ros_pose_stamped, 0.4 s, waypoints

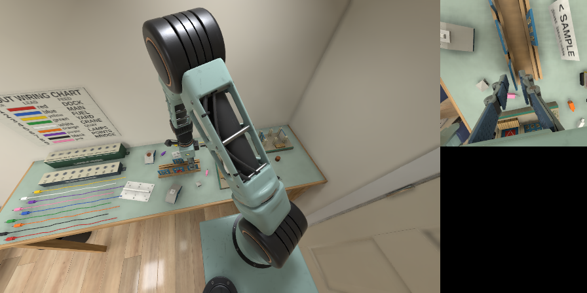R 418 184 76, 0 0 -100, 100 -1 0, 24. Base. Head -11 52. Camera -6 120 741, 60 -12 -79, -20 -98 0
pose: {position: {x: 0.4181, y: 0.1840, z: 0.0763}, orientation: {x: 0.710, y: 0.705, z: 0.000, w: 0.000}}
gripper: {position: 0.0240}
base: {forward: 0.0000, left: 0.0000, turn_left: 0.000}
head: {pan: -0.200, tilt: 0.907}

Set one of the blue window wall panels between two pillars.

pose: {position: {x: 0.4180, y: 0.1843, z: 0.0616}, orientation: {x: 0.709, y: 0.705, z: 0.001, w: 0.001}}
base: {forward: -0.0002, left: -0.0001, turn_left: 0.000}
